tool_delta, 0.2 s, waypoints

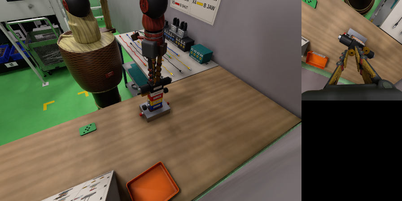R 11 379 474, 1 100 0, 48 0 88, 23. Base. Camera 650, 0 74 67, 100 0 0

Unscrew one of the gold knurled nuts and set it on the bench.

R501500499500501440490 B500500500
